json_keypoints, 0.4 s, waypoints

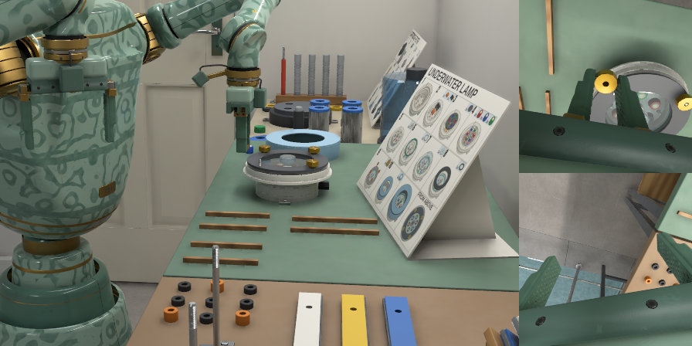R 358 -371 1037, -1 0 -100, 67 75 -1, 110. L 453 51 940, 0 0 -100, -26 97 0, 24. Base. Camera 1089 -1315 1319, -39 88 -28, 91 40 0
{"right": {"points": [358.9, -370.5, 1157.4, 314.5, -419.5, 1038.0, 401.1, -322.5, 1036.9]}, "left": {"points": [452.2, 51.2, 1059.7, 446.9, 72.0, 939.6, 458.3, 29.7, 939.7]}, "base": [0.0, 0.0, 0.000]}

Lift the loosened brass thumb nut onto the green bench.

{"right": {"points": [358.8, -370.8, 1157.4, 314.5, -419.8, 1037.9, 401.0, -322.8, 1036.8]}, "left": {"points": [427.5, 23.6, 1020.9, 436.5, 36.8, 900.8, 418.5, 9.8, 900.9]}, "base": [0.0, 0.1, 0.000]}
